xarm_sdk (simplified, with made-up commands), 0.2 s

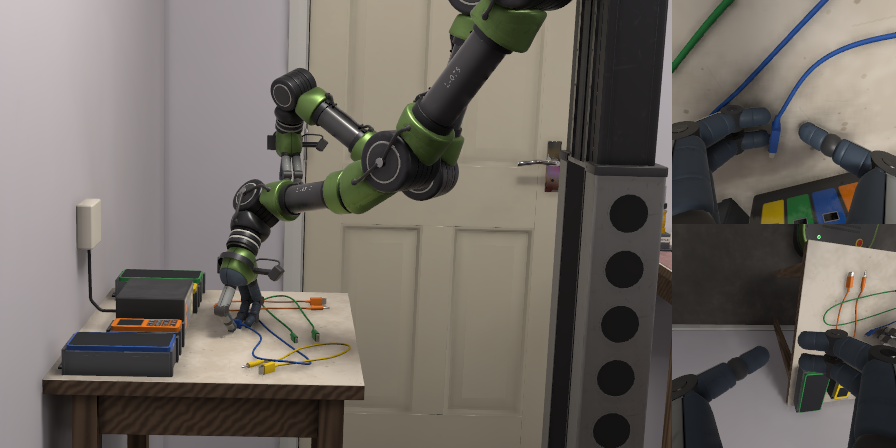R 443 -450 1012, -3 17 -98, -17 97 17, 25, tips 0 -22 129, 12 20 131, -12 20 131. L 524 -76 820, 1 2 -100, 41 91 3, 25, tips 0 22 129, 12 -20 130, -12 -20 131. Base. Camera 402 1767 1347, -3 -98 -17, -100 2 3
right.set_servo_cartesian([443.1, -449.9, 1011.7, 170.0, 0.3, -169.9])
right.set_gripper_position(167)
right.move_thumb(0.0, -21.6, 129.3)
right.move_index(11.5, 20.4, 130.9)
right.move_middle(-11.5, 20.1, 130.8)
left.set_servo_cartesian([524.1, -76.5, 819.8, 178.5, 0.2, 155.6])
left.set_gripper_position(166)
left.move_thumb(0.0, 21.7, 128.9)
left.move_index(11.5, -20.0, 130.4)
left.move_middle(-11.5, -20.0, 130.5)
base.move(0.0, 0.0, 0.0)

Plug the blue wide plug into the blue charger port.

right.set_servo_cartesian([443.6, -450.0, 1011.5, 170.0, 0.3, -169.9])
right.set_gripper_position(170)
right.move_thumb(0.0, -21.9, 129.4)
right.move_index(11.5, 20.3, 130.9)
right.move_middle(-11.5, 20.1, 130.1)
left.set_servo_cartesian([522.3, -77.9, 823.8, 178.9, 0.0, 155.7])
left.set_gripper_position(190)
left.move_thumb(0.0, 24.6, 131.8)
left.move_index(11.5, -20.6, 131.1)
left.move_middle(-11.5, -20.4, 130.9)
base.move(0.1, -0.1, 0.0)
